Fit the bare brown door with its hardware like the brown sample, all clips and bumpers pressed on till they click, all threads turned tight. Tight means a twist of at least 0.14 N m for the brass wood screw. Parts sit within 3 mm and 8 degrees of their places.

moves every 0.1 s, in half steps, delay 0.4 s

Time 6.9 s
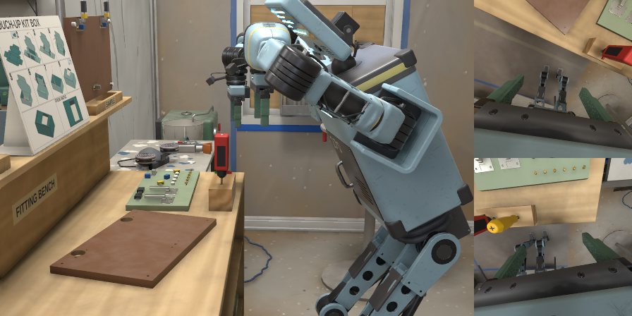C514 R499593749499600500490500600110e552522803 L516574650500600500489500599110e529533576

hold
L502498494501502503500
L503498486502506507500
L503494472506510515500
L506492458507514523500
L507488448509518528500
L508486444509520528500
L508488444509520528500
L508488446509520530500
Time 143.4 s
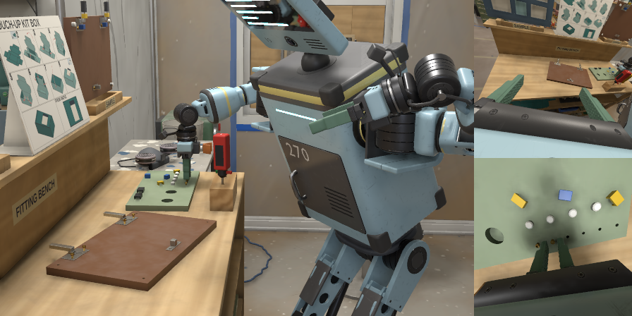C514 R458641748500600500507500600019e529565768 L537551525413540530533500594110e654558523

R500500500500500500481
hold
hold
hold
hold
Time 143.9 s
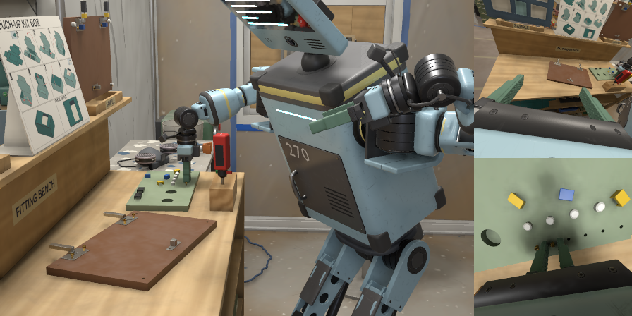C514 R458643748500600500507500600019e529565768 L537551525413540530533500594110e654558523

hold
R500484500
R497464495e504498499
R494450473500492500500e500502500
R486446447500486500500
R479464419500478500500
R474488401501472498500
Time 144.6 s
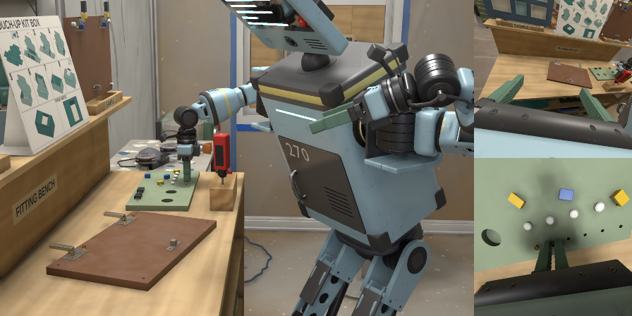C514 R458642748500600500507500600008e529565768 L537551525413540530533500594110e654558523

R473500392500472500500
R473500392498472499500e411506487
R472500394498470499500e407508481
R472500394500470500500e401502473
R475500392500472500500
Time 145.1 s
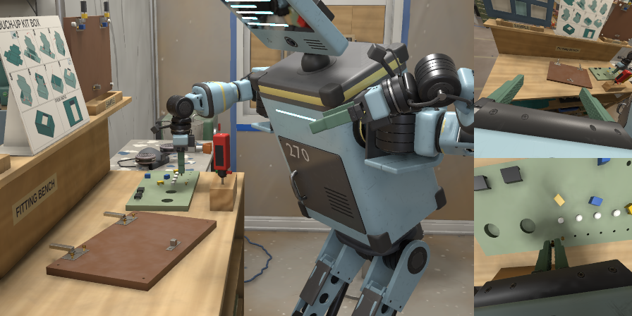C514 R453632731500600500491500600008e520564768 L537551525413540530533500594110e654558523

R477502391500472500500
R482500391498470499500
R490500391498470499500
R501500391499470502500
R511500392499470502500
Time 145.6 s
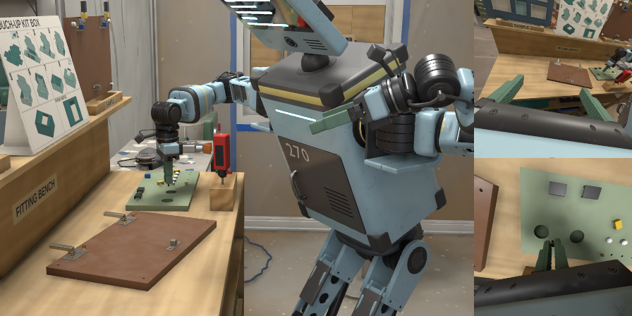C514 R446632702500600500464500593008e493565761 L536551525413540530533500594110e654558523

R521500393498472499500e424496420
R527500393498472499500e428492413
R529500394500470500500
R531500394500470500500
R531500394498472499500
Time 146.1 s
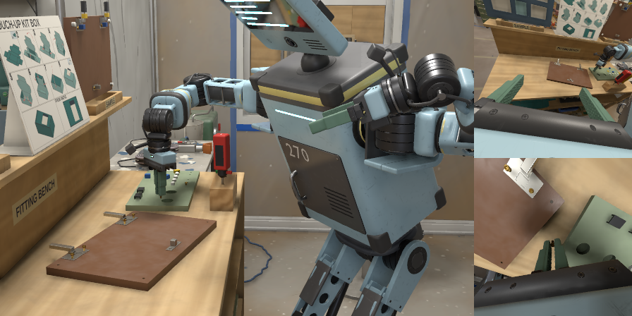C514 R444632671499600500439499580008e467565744 L537551525413540530533500594110e654558523

R529500394498472499500e455498394
R529500394500472500500e462496386
R529500394500472500500e472502389
R529502400498472499500e482504395
R526508410498474499500e491506408
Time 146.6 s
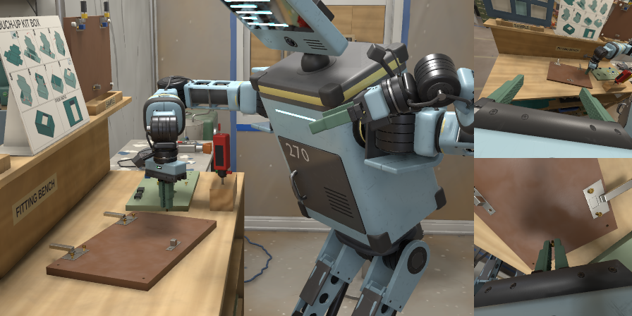C514 R452632642500600500420500560008e450564718 L537551525413540530533500594110e654558523

R518518439498482499500e497512434
R508526469500492500500
R503524491
R501514498
R500508500
